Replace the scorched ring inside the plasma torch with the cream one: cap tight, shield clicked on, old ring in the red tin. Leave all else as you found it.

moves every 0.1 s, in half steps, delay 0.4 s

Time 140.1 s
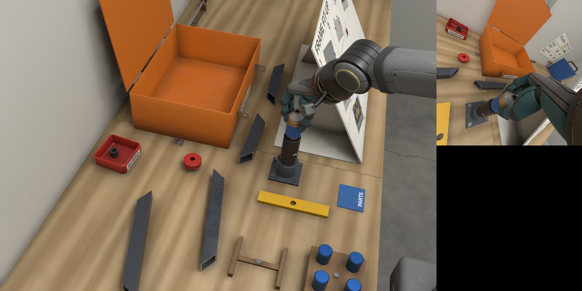C545 R540649416500600498467501594024t511521604i521557606m505557605e604578340

R498500498500622498500
R498500500500622500500
R498500498500622498500t505517496
R498500498500622498500
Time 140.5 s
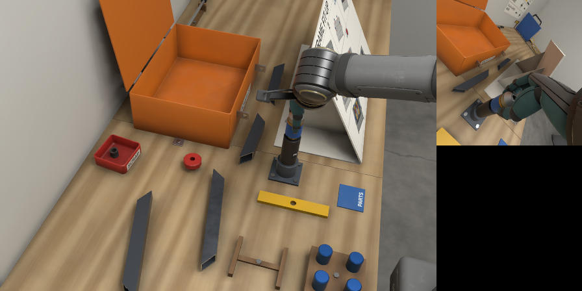C545 R540649416499600500537500593024t511520604i521557606m506557605e596581348

R496500498498618498500
R496500498498600498500
R496500500498576498500t503512497i498492498m500494498
R498500500500542500500t501503499i499497499m500498499
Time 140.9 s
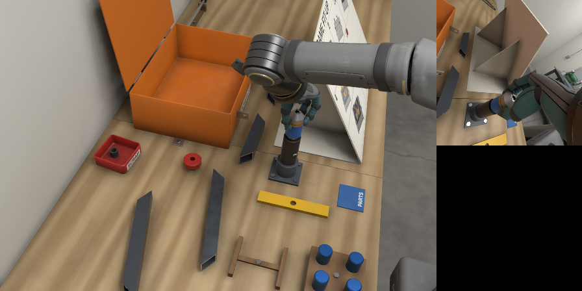C545 R540649416499600501591501541024t512520604i521556606m506556605e583589361

R498500500500516500500t500499500i500501500m500501500
Rt500498500i500501500m500501500
R498500500498498500500t500498500i500501500m500501500
Rt500497500i500502500m500502500
